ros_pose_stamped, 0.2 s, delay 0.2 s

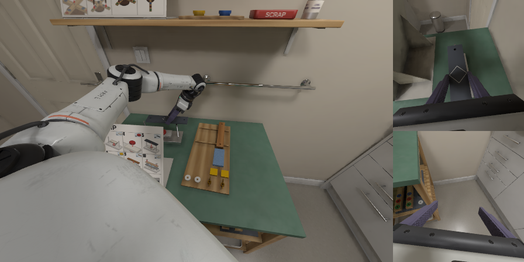R 395 -357 789, 70 12 -71, 17 -99 0, 128. L 468 562 940, -36 48 -80, 79 61 0, 56. Base. Head 42 42. Camera 133 56 1377, 55 50 -67, 67 -74 0
right_pose: {position: {x: 0.3955, y: -0.3570, z: 0.7892}, orientation: {x: -0.921, y: -0.080, z: -0.381, w: 0.032}}
right_gripper: {position: 0.1280}
left_pose: {position: {x: 0.4682, y: 0.5620, z: 0.9395}, orientation: {x: -0.419, y: -0.850, z: -0.143, w: 0.284}}
left_gripper: {position: 0.0564}
base: {forward: 0.0000, left: 0.0000, turn_left: 0.000}
head: {pan: 0.734, tilt: 0.733}

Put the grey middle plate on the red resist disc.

right_pose: {position: {x: 0.3952, y: -0.3567, z: 0.7895}, orientation: {x: -0.921, y: -0.080, z: -0.381, w: 0.032}}
left_pose: {position: {x: 0.4433, y: 0.5958, z: 0.9333}, orientation: {x: -0.418, y: -0.851, z: -0.142, w: 0.284}}
left_gripper: {position: 0.0472}
base: {forward: -0.0001, left: 0.0001, turn_left: 0.000}
head: {pan: 0.732, tilt: 0.733}
